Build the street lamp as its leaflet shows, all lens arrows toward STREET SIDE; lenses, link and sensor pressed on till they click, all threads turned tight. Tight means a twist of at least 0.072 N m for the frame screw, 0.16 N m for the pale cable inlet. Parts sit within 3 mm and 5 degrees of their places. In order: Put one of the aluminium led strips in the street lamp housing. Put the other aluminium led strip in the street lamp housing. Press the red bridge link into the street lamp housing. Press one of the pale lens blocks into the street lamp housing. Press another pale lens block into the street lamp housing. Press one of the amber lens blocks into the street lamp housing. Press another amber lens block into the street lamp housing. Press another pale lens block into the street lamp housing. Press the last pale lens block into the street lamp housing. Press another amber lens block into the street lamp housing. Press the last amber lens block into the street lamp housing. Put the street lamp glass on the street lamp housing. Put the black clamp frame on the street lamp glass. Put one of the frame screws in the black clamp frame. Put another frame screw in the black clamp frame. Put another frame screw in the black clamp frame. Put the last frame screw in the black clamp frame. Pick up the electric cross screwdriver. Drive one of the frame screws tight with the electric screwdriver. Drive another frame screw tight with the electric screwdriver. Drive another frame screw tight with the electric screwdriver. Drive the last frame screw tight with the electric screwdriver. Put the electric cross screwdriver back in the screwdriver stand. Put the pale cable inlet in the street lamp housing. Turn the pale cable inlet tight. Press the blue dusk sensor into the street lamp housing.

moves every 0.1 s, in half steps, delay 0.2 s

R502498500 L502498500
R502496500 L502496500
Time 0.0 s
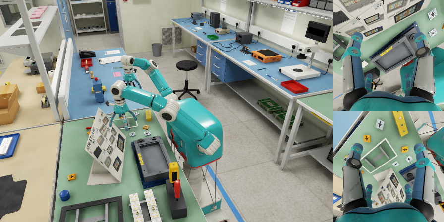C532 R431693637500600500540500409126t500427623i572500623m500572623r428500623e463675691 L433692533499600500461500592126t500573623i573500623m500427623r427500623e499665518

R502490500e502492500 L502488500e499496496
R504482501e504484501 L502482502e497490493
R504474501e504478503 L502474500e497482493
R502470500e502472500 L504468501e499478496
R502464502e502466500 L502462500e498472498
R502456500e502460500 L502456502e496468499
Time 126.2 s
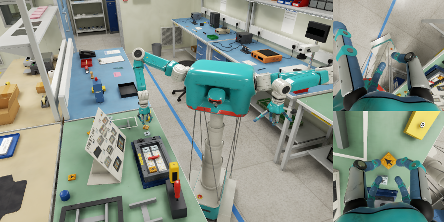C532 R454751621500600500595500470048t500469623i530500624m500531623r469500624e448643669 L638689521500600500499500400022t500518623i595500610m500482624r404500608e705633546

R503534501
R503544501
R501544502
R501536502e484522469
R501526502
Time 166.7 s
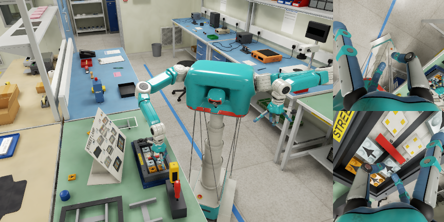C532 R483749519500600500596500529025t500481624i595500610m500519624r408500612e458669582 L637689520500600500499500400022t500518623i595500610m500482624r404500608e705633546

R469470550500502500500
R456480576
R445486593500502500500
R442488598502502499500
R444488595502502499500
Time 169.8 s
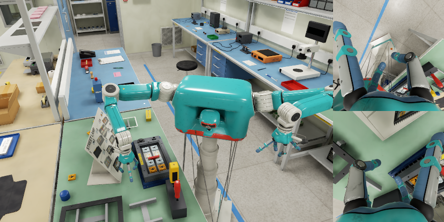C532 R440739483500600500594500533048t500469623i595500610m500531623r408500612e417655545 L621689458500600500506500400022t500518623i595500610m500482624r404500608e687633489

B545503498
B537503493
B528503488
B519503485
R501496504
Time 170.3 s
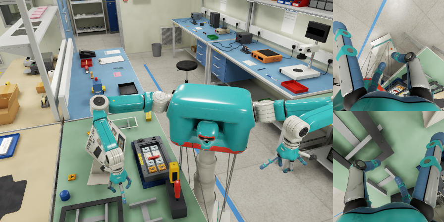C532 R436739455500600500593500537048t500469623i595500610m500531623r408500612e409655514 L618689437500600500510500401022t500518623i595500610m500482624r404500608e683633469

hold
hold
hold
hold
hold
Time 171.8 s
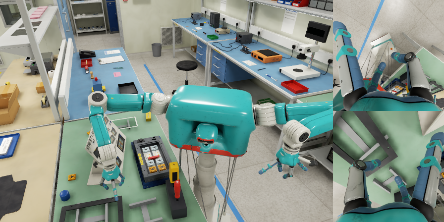C532 R427730454500600499594500534048t500469623i595500610m500531623r408500612e407651519 L615689429500600500508500400022t500518623i595500610m500482624r404500608e680633460

R382498499
R382500501501502502500
R382498510501502502500
R387496521501502502500
R399496547500502500500
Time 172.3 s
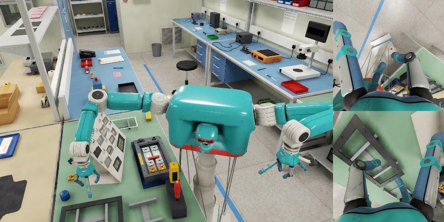C532 R396727454500600500595500532048t500469623i595500610m500531623r408500612e407652523 L615689429500600500508500400022t500518623i595500610m500482624r404500608e680633460

R412498572500502500500e498492530
R429498594e497486551
R443496603501502502500
R449498609
R451496607500502500500
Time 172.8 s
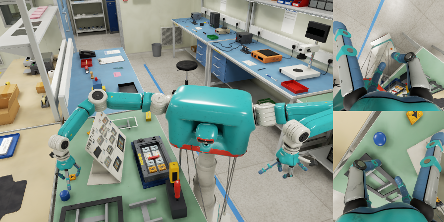C532 R372727465501600500595499531048t500469623i595500610m500531623r408500612e406652528 L614689429500600500508500400022t500518623i595500610m500482624r404500608e680633460

R452498604500502500500
R458504595500502500500
R472522564
R486538531
R496530509
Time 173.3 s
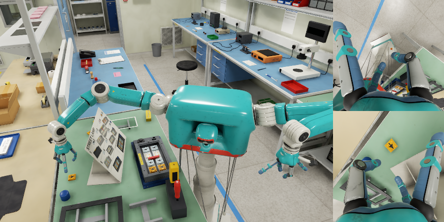C532 R358727495500600500596500529048t500469623i595500610m500531623r408500612e407649542 L615689429500600500508500400022t500518623i595500610m500482624r404500608e680633460

hold
hold
hold
hold
hold
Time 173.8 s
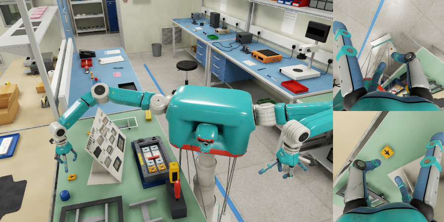C532 R356733499500600500596500529048t500469623i595500610m500531623r408500612e407651542 L615689429500600500508500400022t500518623i595500610m500482624r404500608e680633460

Re501488489
hold
hold
Re502492491
hold
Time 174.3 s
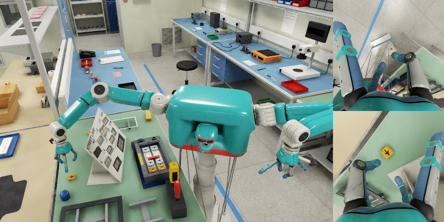C532 R356733499500600500596500529048t500469623i595500610m500531623r408500612e407649541 L614689429500600500508500400022t500518623i595500610m500482624r404500608e680633460

R499494498e503486487
Re502486485
hold
Re503490489
R501498502501500502500
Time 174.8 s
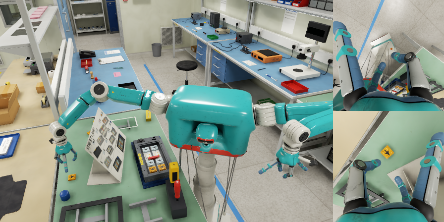C532 R356733499500600500596500529048t500469623i595500610m500531623r408500612e407646538 L615689429500600500508500400022t500518623i595500610m500482624r404500608e680633460

hold
hold
hold
R499522502
R501546502
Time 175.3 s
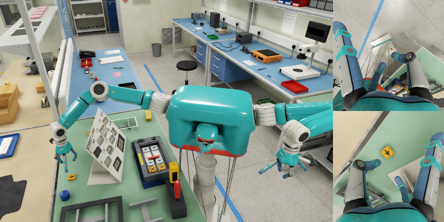C532 R356733499500600500596500529048t500469623i595500610m500531623r408500612e407645537 L615689429500600500508500400022t500518623i595500610m500482624r404500608e680633460

R501564502
R498568501e492542479
R501560502499500498500e492546488
R501544504
R501522502
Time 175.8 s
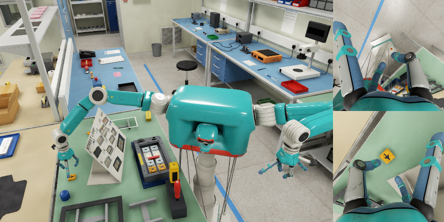C532 R356743499500600500596500528048t500469623i595500610m500531623r408500612e406651532 L614689429500600500508500400022t500518623i595500610m500482624r404500608e680633460

hold
hold
hold
R496524499501504502500
R493550496501508502500
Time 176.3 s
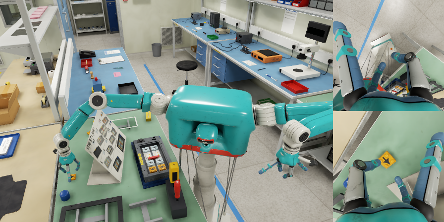C532 R356752500501600500596499528048t500469623i595500610m500531623r408500612e405656531 L615689429500600500508500400022t500518623i595500610m500482624r404500608e680633460

R493556496
R496544499
R501522502
hold
R500498500
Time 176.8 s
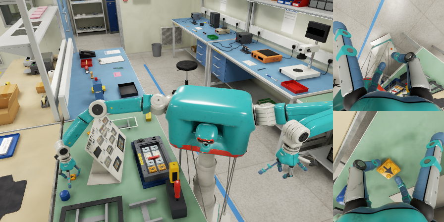C532 R354763499500600501597500525048t500469623i595500610m500531623r408500612e405665525 L614689429500600500508500400022t500518623i595500610m500482624r404500608e680633460

Rt500503500m500496500
Rt500508500m500492500
Rt500503500i500500499m500494499r497500497
Rt500501500i501500499m500498500r496500496
Rt500501500m500498500
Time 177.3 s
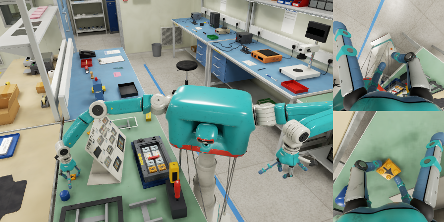C532 R354763499500600500597500525042t500472623i595500610m500528623r408500612e405666525 L614689429500600500508500400022t500518623i595500610m500482624r404500608e680633460

Rt500504499i501500499m500495498r497500498
Ri499500500r499500499
Ri498500501m500495498r501500500
Ri499500501m500496499r502500501
Rr504500503
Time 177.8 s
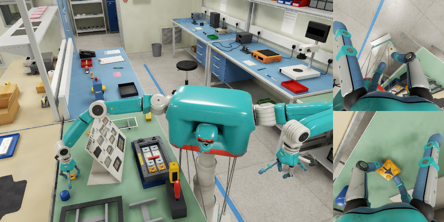C532 R354763499500600500597500525037t500474623i592500613m500524622r407500611e405666525 L615689429500600500508500400022t500518623i595500610m500482624r404500608e680633460

Rr504500503
Ri501500499
hold
hold
R500494500i499500501r502500501
R500488500i498500502
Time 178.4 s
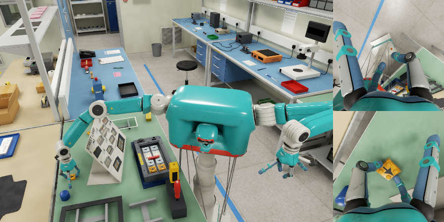C532 R354763499500600500597500525037t500474623i591500613m500525623r412500615e405665525 L614689429500600500508500400022t500518623i595500610m500482624r404500608e680633460

R501482502
R501474502i500500499
R501460502
R500446500i501500499
R502432501i498500502
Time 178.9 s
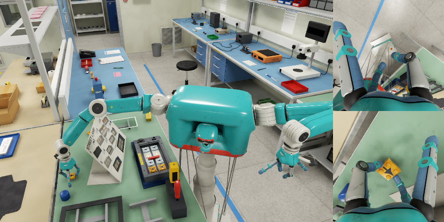C532 R354760499500600500597500525037t500474623i589500615m500525623r414500616e405663526 L614689429500600500508500400022t500518623i595500610m500482624r404500608e680633460

R502422501500502500500
R501416502
R502416501500498500500i501500499
R510422497500490500500
R519426495499482498500
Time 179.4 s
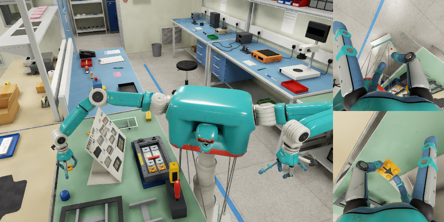C532 R354742499500600500597500524037t500474623i588500616m500525623r414500616e406651534 L615689429500600500508500400022t500518623i595500610m500482624r404500608e680633460

R535418490499466498500i500500499
R548406487500452500500i498500501
R554398485500446500500
R556396485501446498500
R557398482501446498500
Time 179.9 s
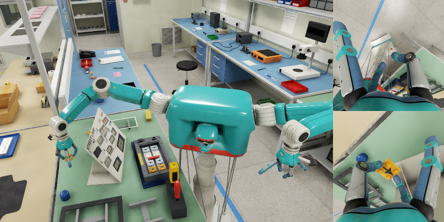C532 R361720497499600500588501547037t500474623i588500615m500524623r414500616e409643547 L614689429500600500508500400022t500518623i595500610m500482624r404500608e680633460

R559402482499444498500
R573416480499440498500
R591436475502438499500
R602466470502440499500
R606496469499440498500
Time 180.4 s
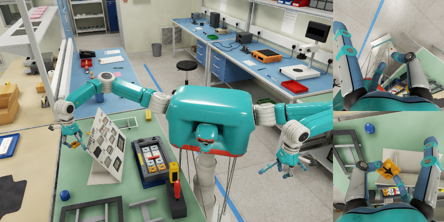C532 R378694492499600499552501585037t500474623i587500615m500524623r414500616e412641557 L614689429500600500508500400022t500518623i595500610m500482624r404500608e680633460

R600532470499440498500
R589560476499440498500
R573582480501440498500
R560596484499444498500
R552600486500446500500
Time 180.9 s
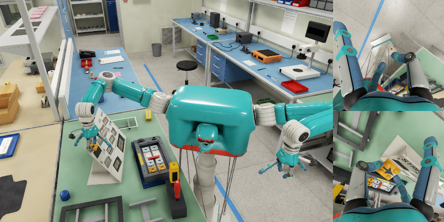C532 R404697485499600500498500600037t500474623i587500615m500524623r414500616e412641557 L615689429500600500508500400022t500518623i595500610m500482624r404500608e680633460

R552600486500446500500
R550596486500446500500
R547590489499450498500e488508443
R539572491499460498500
R527548493498472501500
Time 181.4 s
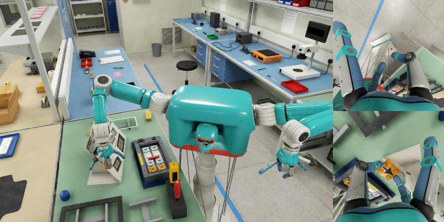C532 R419724480499600500449499586037t500474623i587500615m500524623r414500616e409642546 L615689429500600500508500400022t500518623i595500610m500482624r404500608e680633460

R516526498498486501500
hold
R501498502
R499498502500500500500
hold
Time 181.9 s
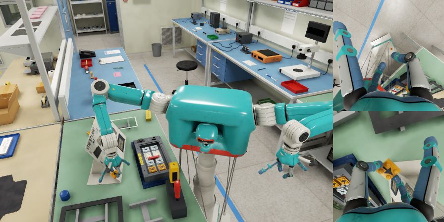C532 R425736478500600499431500573037t500474623i587500615m500524623r414500616e408644537 L615689429500600500508500400022t500518623i595500610m500482624r404500608e680633460

hold
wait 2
B498500501
B490500504
B480500508
R502494508 B469500513
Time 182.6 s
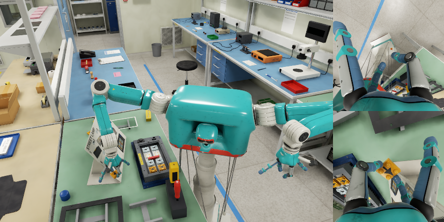C532 R425736479500600499431500572037t500474623i587500615m500524623r414500616e408644538 L615689429500600500508500400022t500518623i595500610m500482624r404500608e680633460

B459500518
B451499522
B444499526
B438500528
B434500530
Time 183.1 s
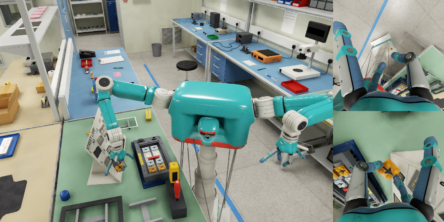C532 R430736490500600499429500570037t500474623i587500615m500524623r414500616e412644550 L621689446500600500511500401022t500518623i595500610m500482624r404500608e686633483

R501496504 L501496506 B432500534
R502498500 B432500536
B434500537
B439500537
B445500536
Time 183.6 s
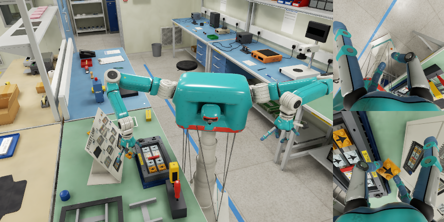C532 R441736517500600499424500564037t500474623i587500615m500524623r414500616e417644574 L635689489500600500519500402022t500518623i595500610m500482624r404500608e696633527

B451499535
B460499532
B470500526
L499500494 B480500521
R498500496
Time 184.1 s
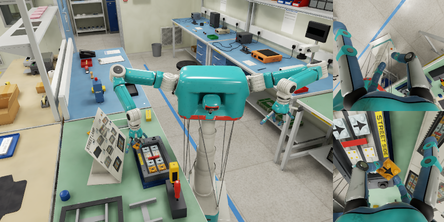C532 R449736536500600499419500559037t500474623i587500615m500524623r414500616e421644591 L644689523500600500526500403022t500518623i595500610m500482624r404500608e703633564

hold
hold
hold
hold
R500496504
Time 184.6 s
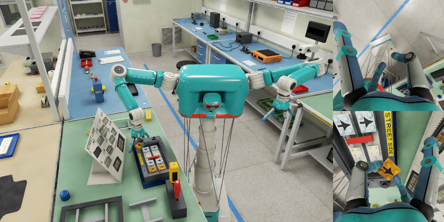C532 R452736536500600499417500556037t500474623i587500615m500524623r414500616e422644591 L648689529500600500529500404022t500518623i595500610m500482624r404500608e705633574

L500498498
hold
hold
hold
R516506495502468502500
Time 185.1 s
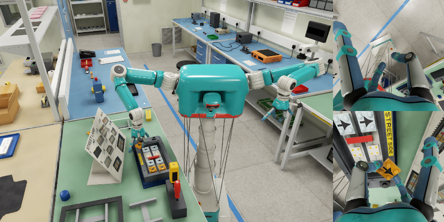C532 R452736537500600499417500556037t500474623i587500615m500524623r414500616e422644591 L648689529500600500529500404022t500518623i595500610m500482624r404500608e705633574

R533516488506434506500
R541520486506420508500
R541518486506420508500
R538520490504420508500e517508443
R534522490502424508500e517508447
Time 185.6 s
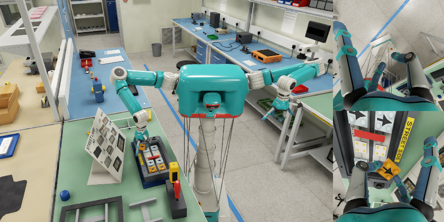C532 R457739535496600502402496521037t500474623i587500615m500524623r414500616e424645582 L648689529500600500529500404022t500518623i595500610m500482624r404500608e705633574

R524528493500452504500e516514457
R512534497500482502500
R504524502
hold
hold
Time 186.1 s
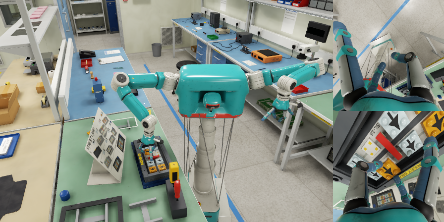C532 R465747532490599500405490469037t500474623i587500615m500524623r414500616e428649570 L648689530500600500529500404022t500518623i595500610m500482624r404500608e705633574

hold
R500508500500502500500
R500518500
R500518500
R500510500
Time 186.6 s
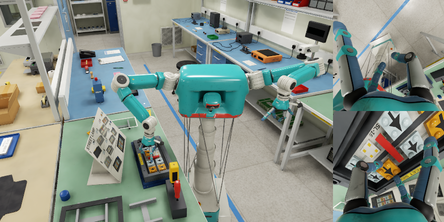C532 R465749532490599500405490470037t500474623i587500615m500524623r414500616e428650569 L648689530500600500529500404022t500518623i595500610m500482624r404500608e705633574

R498504502
hold
hold
R498498500
hold
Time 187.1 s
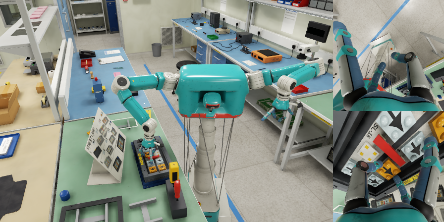C532 R465752532490599500405490470037t500474623i587500615m500524623r414500616e428651568 L648689530500600500529500404022t500518623i595500610m500482624r404500608e705633574

hold
Rm500498500
Rt500501500m500499500
Rt500499500m500501500
Rt500497500m500502500
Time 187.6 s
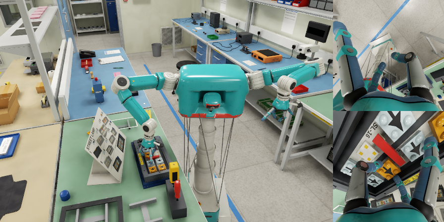C532 R464752532490599500405490470037t500474623i587500615m500525623r414500616e428651568 L648689530500600500529500404022t500518623i595500610m500482624r404500608e705633574

hold
hold
Ri504500497m500502500r495500497
R502492502i507500495m500502500r493500495
R502486502500500498500t500504500i509500493m500496500r490500493
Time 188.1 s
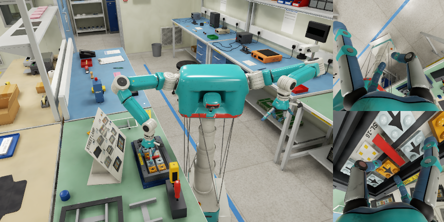C532 R464752532490599500405490470042t500472623i587500615m500527623r414500616e428651568 L648689530500600500529500404022t500518623i595500610m500482624r404500608e705633574

R498486502501502488500t500511500m500489500
R496488502501502480500t500511500
R496494502499500484500t500502499i501500499m500495498r499500499
Rt500508497i497500502m500487495r502500502
R502500500t500501500i501500500m500497499r500500499
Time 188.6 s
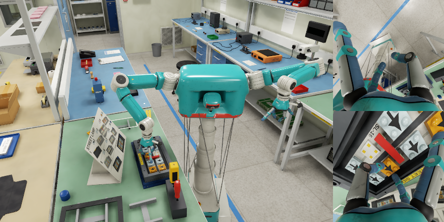C532 R464749532499600501404499471025t500481623i596500609m500519623r404500609e426650572 L648689530500600500529500404022t500518623i595500610m500482624r404500608e705633574

R502500500t500508497i498500502m500490496r502500502
R500502500t500511495i497500503m500486492r504500503
Rt500499501i501500500m500501501r498500499
R500500502t500502500i499500501m500497499r499500499
Rt500494503i502500498m500507505r497500497
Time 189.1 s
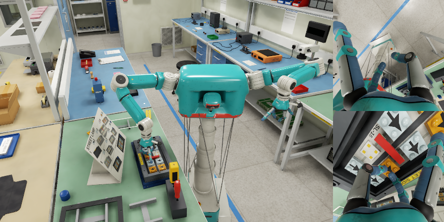C532 R464750532500600501404500471002t500490619i594500611m500506617r407500612e426650572 L648689530500600500529500404022t500518623i595500610m500482624r404500608e705633574

Rt500496502i502500498m500508504r498500498
hold
Rt500498502
R500502500
R500508500i503500497
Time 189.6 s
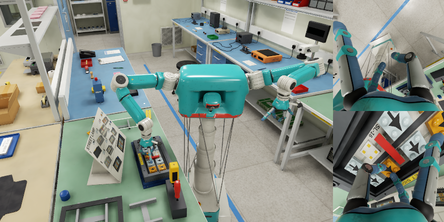C532 R464750532500600501404500471017t500484623i594500611m500515622r404500609e426650572 L648689530500600500529500404022t500518623i595500610m500482624r404500608e705633574

R500512502
R500514502
R498516502m500500501
R498516502
Rt500499500i502500498
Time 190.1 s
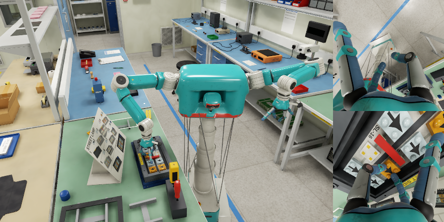C532 R465752532500600500404500471018t500485622i594500610m500517622r404500608e426651572 L648689530500600500529500404022t500518623i595500610m500482624r404500608e705633574

Rt500504499i501500499m500494498r502500502
Rt500508496i498500502m500488494r504500503
Rt500512494i496500504m500483491r505500504
R496496498m500485492
R496484498t500503499i498500501m500496498r501500501
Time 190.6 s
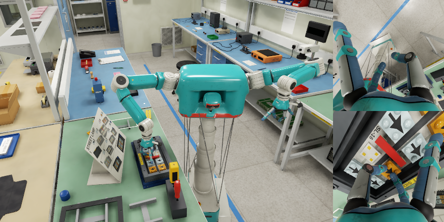C532 R465752532501600500404501471008t500488620i593500612m500510620r406500610e426651572 L648689530500600500529500404022t500518623i595500610m500482624r404500608e705633574

R502476502t500493503i503500497m500508504r497500498
R502470504t500488505i506500495m500514507r496500497
R500466502i506500495m500514506r496500497
R500464500
R500466500
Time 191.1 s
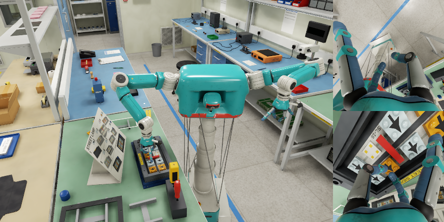C532 R465747532500600500404500471013t500486621i593500611m500512621r406500610e426650573 L648689530500600500529500404022t500518623i595500610m500482624r404500608e705633574

R502478500i501500499
R500490502
hold
hold
hold
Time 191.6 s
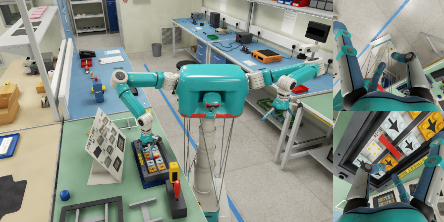C532 R465742532500600500404500471023t500482623i596500609m500519623r404500608e425647576 L648689530500600500529500404022t500518623i595500610m500482624r404500608e705633574

hold
Rt500497501i499500501m500503501r501500501
Rt500484504i494500505m500516504r507500505
Rt500467505i485500511m500535505r515500511
Rt500454500i480500513m500547500r520500512
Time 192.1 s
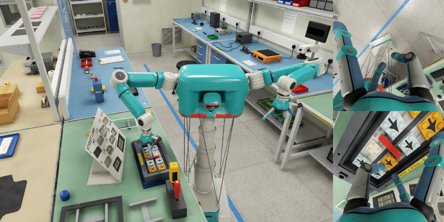C532 R465742532500600500404500471026t500480624i596500609m500520623r404500609e425647576 L648689530500600500529500404022t500518623i595500610m500482624r404500608e705633574

Rt500462497i481500511m500541496r518500510
Rt500475495i488500506r512500506
hold
hold
hold
